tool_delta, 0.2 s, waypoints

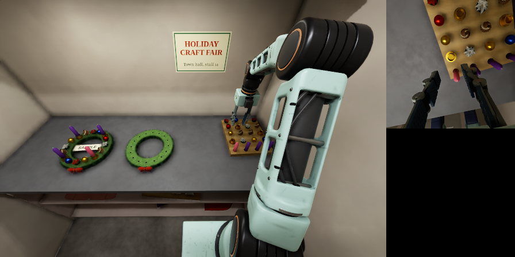R 245 521 560, 0 100 0, 100 0 1, 46. Base. Camera 726, 0 72 70, 100 0 0

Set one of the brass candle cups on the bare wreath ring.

R499500516 B500500500
